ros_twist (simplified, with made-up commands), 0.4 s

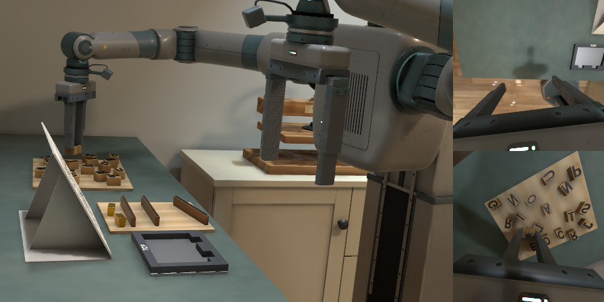R 543 -602 72, 0 0 -100, 74 67 0, 33. L 527 421 262, 0 0 -100, 0 -100 0, 128. Base. Camera 1073 1214 467, -47 -86 -20, -88 46 9

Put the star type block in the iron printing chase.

right_twist: {linear: {x: 0.015, y: 0.297, z: 0.013}, angular: {x: 0.01, y: 0.00, z: -0.39}}
right_gripper: {position: 0.027}
left_twist: {linear: {x: 0.000, y: 0.000, z: 0.000}, angular: {x: 0.00, y: 0.00, z: 0.00}}
left_gripper: {position: 0.128}
cmd_vel: {linear: {x: 0.000, y: 0.000}, angular: {z: 0.000}}
